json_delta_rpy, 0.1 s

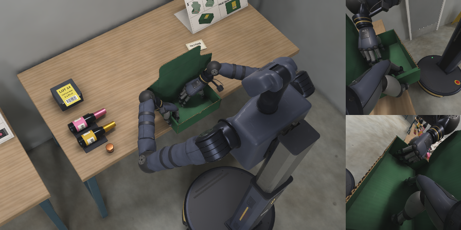R 460 -33 795, 1 3 -100, 18 98 3, 96, tips 16 -9 122, 21 106 124, 4 107 125, -13 107 121, -28 103 103. L 404 137 814, -38 10 -92, 5 99 9, 4, tips 16 -36 123, 27 -54 125, 5 -55 125, -12 -55 121, -27 -54 109. Base. Camera -336 769 2502, 39 -34 -86, -60 -80 4

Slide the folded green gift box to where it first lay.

{"left": {"position": {"x": 0.4, "y": 0.0, "z": 0.3}, "rotation": {"roll": -0.4, "pitch": 0.2, "yaw": 0.5}, "grip": 0.00}}
